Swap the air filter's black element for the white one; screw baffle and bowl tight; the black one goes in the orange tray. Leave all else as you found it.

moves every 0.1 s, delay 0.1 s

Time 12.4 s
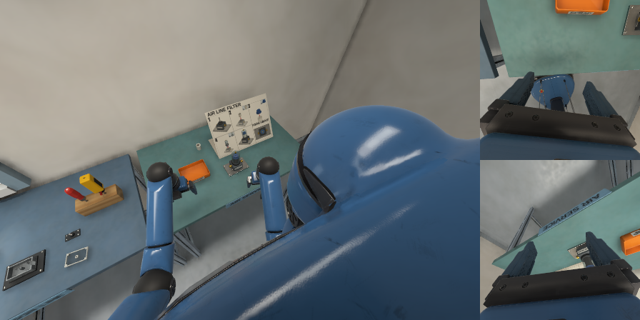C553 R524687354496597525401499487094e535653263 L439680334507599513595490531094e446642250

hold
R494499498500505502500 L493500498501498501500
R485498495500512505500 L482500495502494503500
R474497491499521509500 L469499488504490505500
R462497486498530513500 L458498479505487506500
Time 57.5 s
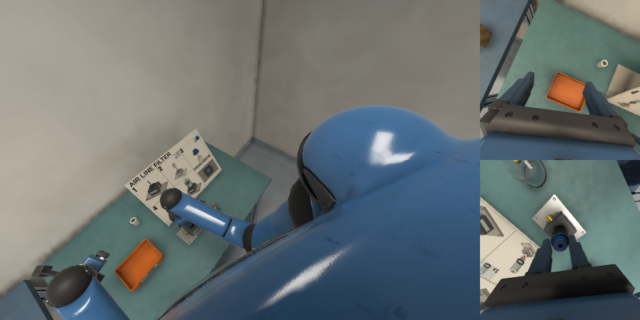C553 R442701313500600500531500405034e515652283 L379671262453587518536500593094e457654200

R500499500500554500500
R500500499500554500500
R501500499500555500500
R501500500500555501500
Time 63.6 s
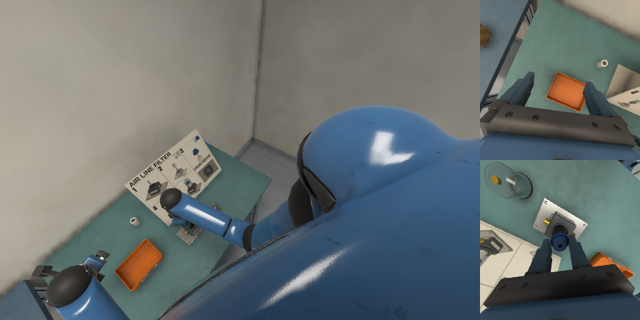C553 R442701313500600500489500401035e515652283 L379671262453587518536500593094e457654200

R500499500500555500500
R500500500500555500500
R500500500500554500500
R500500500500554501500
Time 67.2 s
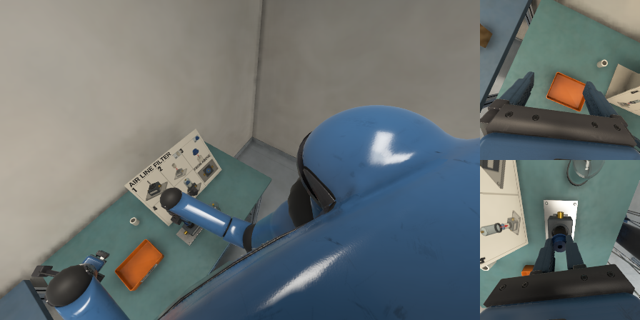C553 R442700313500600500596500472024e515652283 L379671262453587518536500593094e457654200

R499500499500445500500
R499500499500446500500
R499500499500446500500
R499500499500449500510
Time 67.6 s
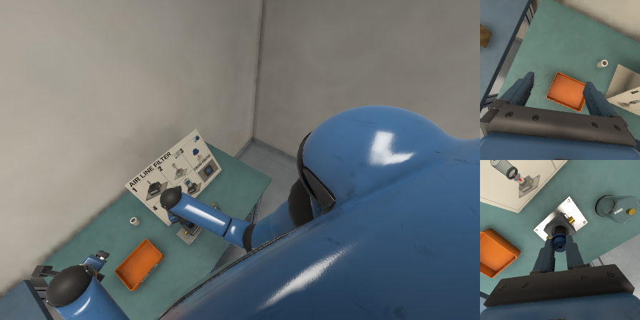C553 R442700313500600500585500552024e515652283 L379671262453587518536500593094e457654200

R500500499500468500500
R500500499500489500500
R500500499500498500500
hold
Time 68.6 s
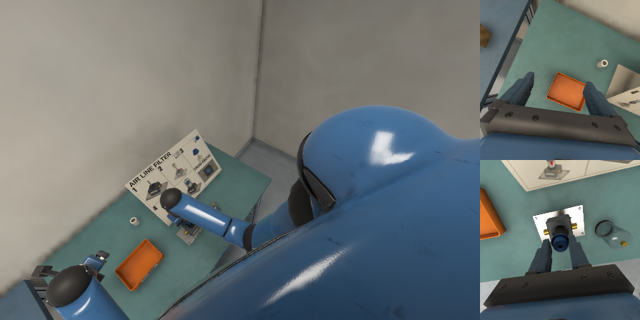C553 R442700313500600500563500578034e515652283 L379671262453587518536500593094e457654200

R500499500500554500500
R500499500500554500500
R500500500500555500500
R500500500500555500500
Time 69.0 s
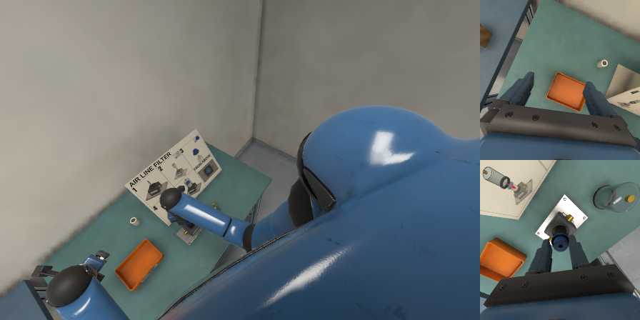C553 R442700313500600500598500518034e515652283 L379671262453587518536500593094e457654200

R500500500500554500500
R500500500500554500500
R500500500500555500500
R500500500500555500500
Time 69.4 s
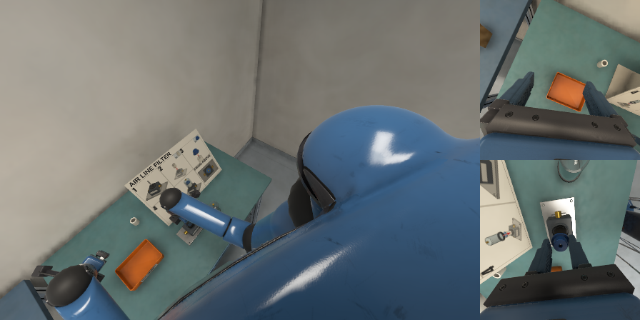C553 R442700313500600500579500439034e515652283 L379671262453587518536500593094e457654200

R500500500500554500500
R500499500500554500500
R501499499500555500500
R501500499500555500500
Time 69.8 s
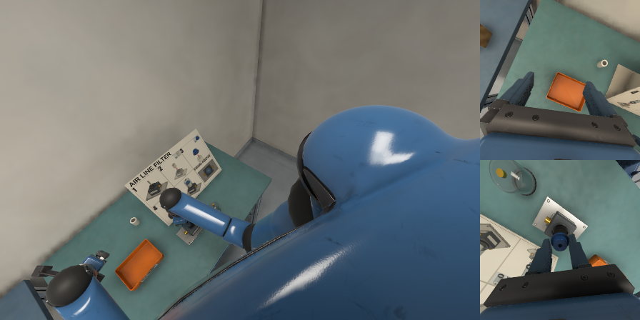C553 R442700313500600500508500400034e515652283 L379671262453587518536500593094e457654200

R500500500500554500500
R500500500500554501500
R500500500500554501500
R500500500500555500500
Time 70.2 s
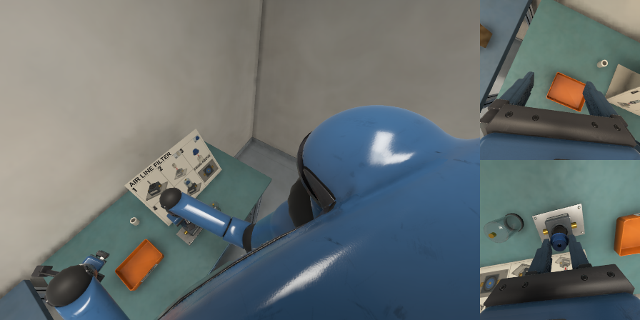C553 R442700313500600500431500427034e515652283 L379671262453587518536500593094e457654200

R500499500500555500500
R500499500500554500500
R500500500500554500500
R500500500500555500500
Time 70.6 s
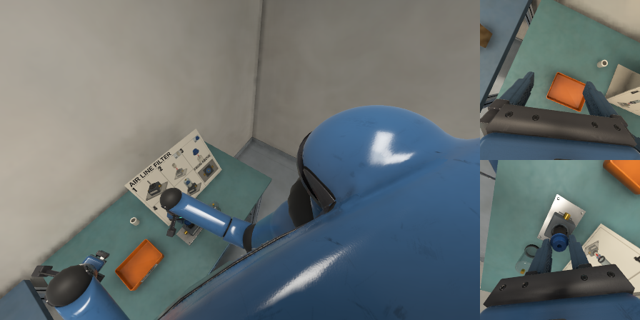C553 R442700313500600500400500502034e515652283 L379671262453587518536500593094e457654200

R500500500500555500500
R500500500500554500500
R500500500500554500500
R500500500500550501466
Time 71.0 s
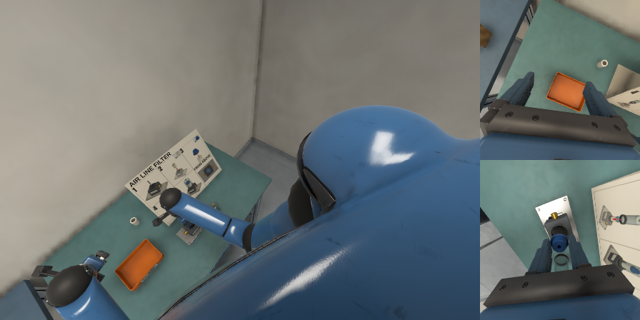C553 R442700313500600500435500576034e515652283 L379671262453587518536500593094e457654200

R501499500500530501500
R501499499500506500500
R500500499500478500500
R500500500500456500500
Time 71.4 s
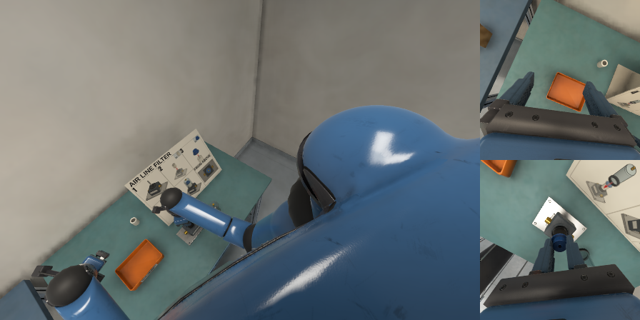C553 R442700313500600500475500597024e515652283 L379671262453587518536500593094e457654200

R500500500500447500500
R500500500500445500500
R500499500500446500500
R499499500500446500500
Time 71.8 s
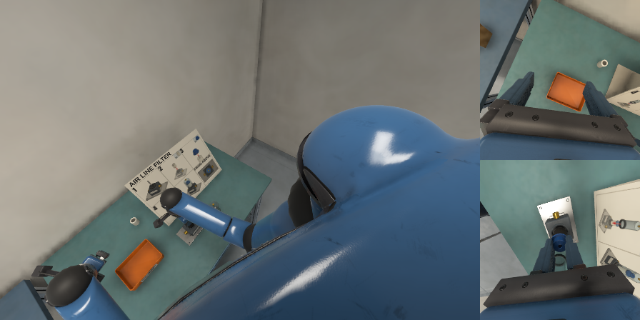C553 R442700313500600500416500554024e515652283 L379671262453587518536500593094e457654200

R499499500500446500500
R499499500500446500500
R499499500500446500500
R499499500500445500500
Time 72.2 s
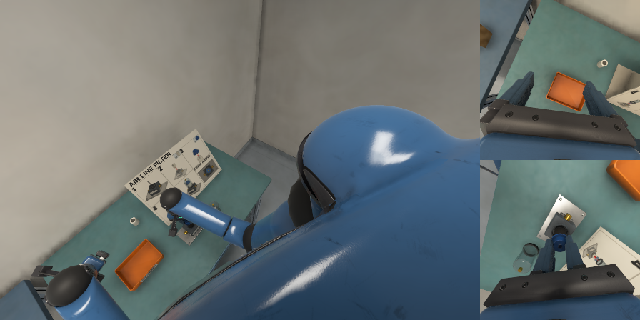C553 R442700313500600500403500475024e515652283 L379671262453587518536500593094e457654200

R499499500500445500500
R499499500500446500500
R499498500500446500500
R499498500500446500500
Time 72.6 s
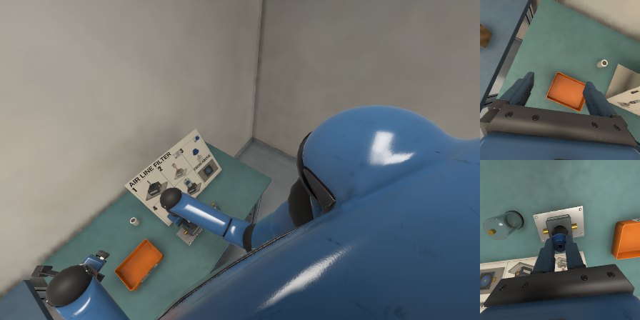C553 R442700313500600500453500412024e515652283 L379671262453587518536500593094e457654200

R499498500500446501500
R498498500500446501500
R498498500500446500500
R499498500500446500500
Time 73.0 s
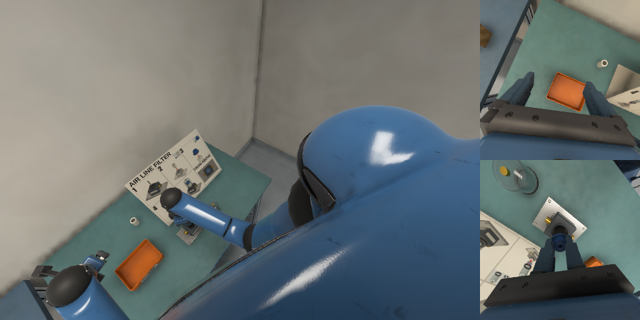C553 R442700313500600500533500406024e515652283 L379671262453587518536500593094e457654200

R499498499500446501500
R499498499500446501500
R499498499500446500500
R499497499500446500500
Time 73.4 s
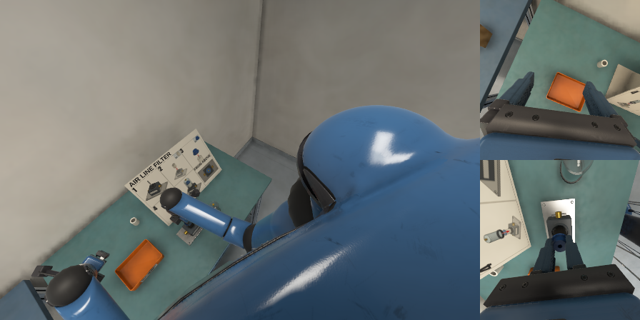C553 R442700313500600500592500461024e515652282 L379671262453587518536500593094e457654199

R499498499500445500500
R499499500500446500500
R500500500499446500500
R500500500499450500500
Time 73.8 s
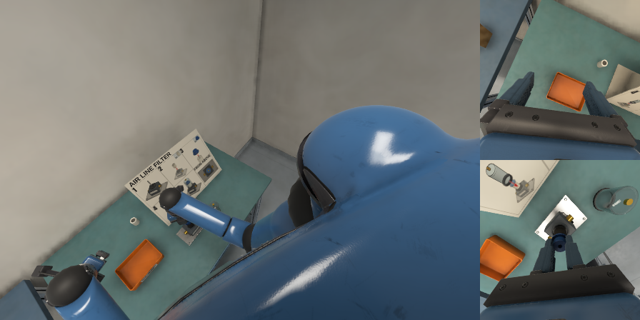C553 R442699313500600500586499551024e515652283 L379671262453587518536500593094e457654200

R500500500500469500500
R500499500500489500500
hold
hold
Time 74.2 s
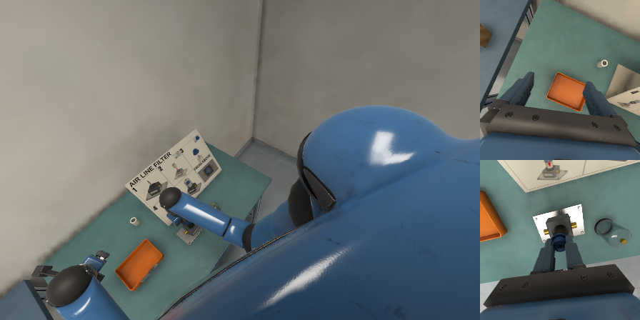C553 R442699313500600500561500579024e515652283 L379671262453587518536500593094e457654200

R500491500 L509503506500503499497
R501483501501501501500 L520507514499507499492
R504484506502502502500 L531512521499512499500
R508489512503504503500 L539515527499515498486
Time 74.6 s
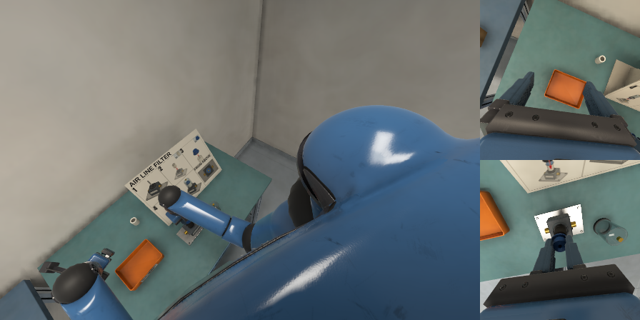C553 R442695314499600501561500579024e515652283 L383673265455587520541500591094e458654198

R512493522506508504500 L543516529499516498500
R515497531508511506500 L544516530500517498495
R516499535509512508500 L544517530500517499500
R517498536510512509500 L543516531501517499494
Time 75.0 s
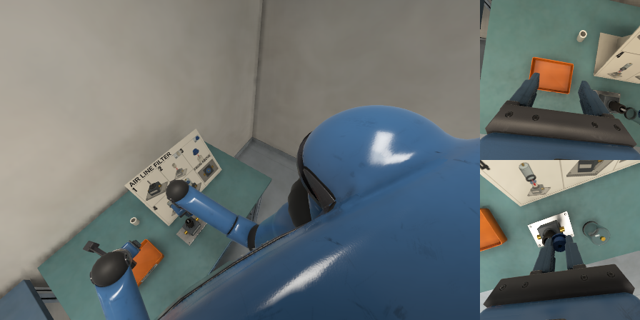C553 R447692323493599509570498572024e520653282 L401680278463588528561500579075e458653194

R518498536510512509500 L543516530501517499500
R518498536510512509500 L543516530501517500494
R517498536509512510500 L544516531502517500500
R517498534508511510500 L543516530502517500495
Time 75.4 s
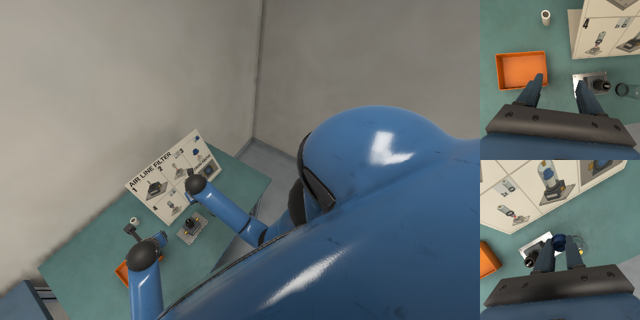C553 R454691339483595525582500557024e528654279 L420687291471588537579500561063e455653194

R514498528507509509500 L542515529502517501500
R509498520505506506500 L539515529503515501495
R504499510503503503500 L528517525503511501500
R501500502501501501500 L517520521502508500495
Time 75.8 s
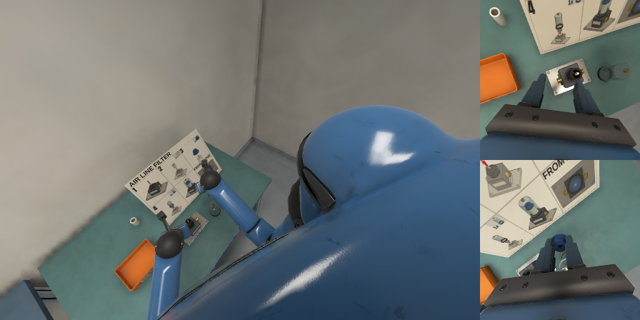C553 R460691351475590537589506546024e532654276 L438694304479587545591500541053e452654198

L506523518
L498523516501502500496
L496521513
L497518510
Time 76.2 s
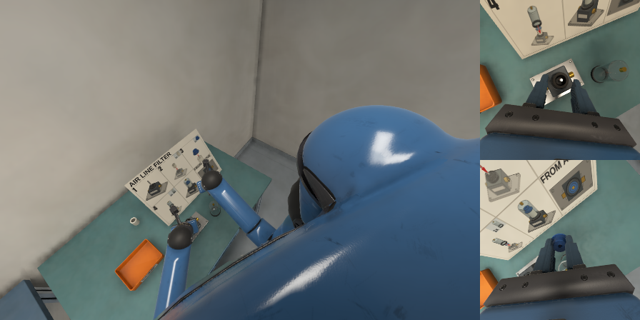C553 R461691352474589538589506545024e533654276 L442704313482586548594500533044e452654204

L498511506
hold
hold
hold
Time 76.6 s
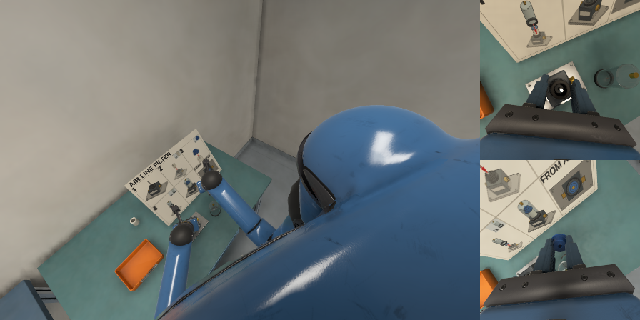C553 R460691352474589538589506545024e533654276 L441709316483586549594500533044e452654207

L500499499500500500460
L500500500500500500460
L500500500500500500460
hold
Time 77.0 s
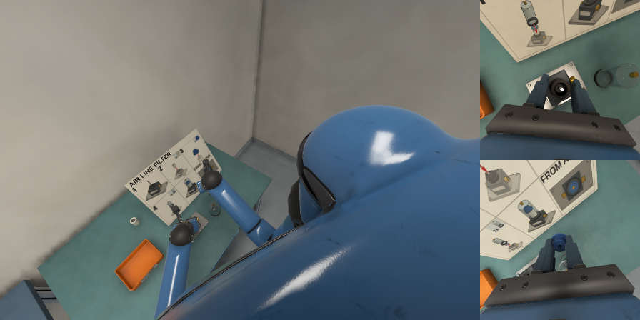C553 R460691352474589538589506545024e533654276 L441709315483586549594500533037e452654207

L500500500500500500470
hold
L500498500
L500489500
L500478500
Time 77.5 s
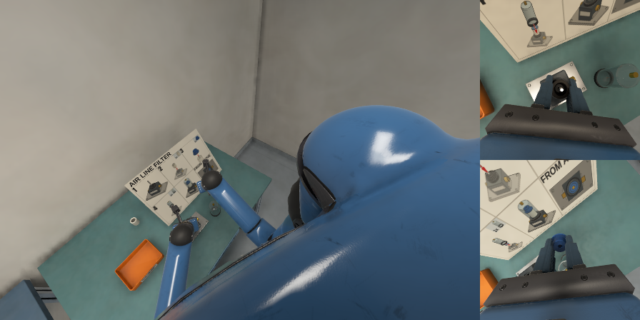C553 R460691352474589538589506545024e533654276 L441709316483585549594500533029e452654207

L500467500
L499462499499499500500
L494469496499498500500
L488481491499496500500
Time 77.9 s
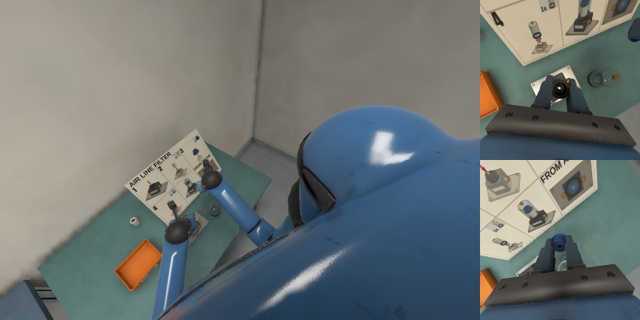C553 R460691352474589538589506545024e533654276 L441696315483586549594500534028e452654207

L478493483499492499500
L468500476499489499500
L461504471499487500500
L459504468499486500500
